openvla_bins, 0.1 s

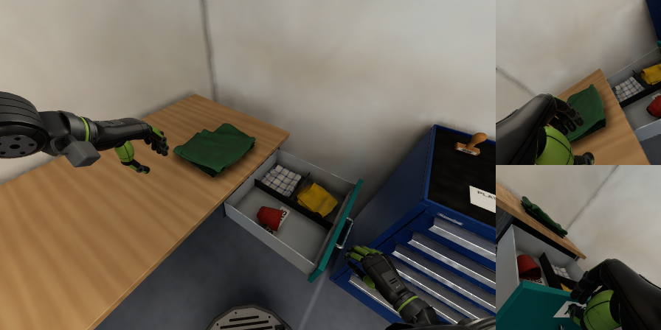R 306 289 563, -20 17 96, -29 -95 11, 6, tips 15 39 123, 21 59 124, 4 60 124, -13 58 122, -28 60 110. L -219 -13 437, 10 56 82, -48 75 -45, 40, tips 15 -19 124, 21 -74 125, 4 -74 125, -13 -75 122, -27 -77 109. Base. Head -6 46. Camera 1403, 0 -70 -72

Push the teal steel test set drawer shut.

128 138 138 134 126 130 0 129 136 124 128 124 126 128 125 127 128 128 128 128 128 128 128 128 128 128 128 128 106 128 128 128 128 128 128 128 128 128 128 128 128 128 128 128 128 128 128 128 128
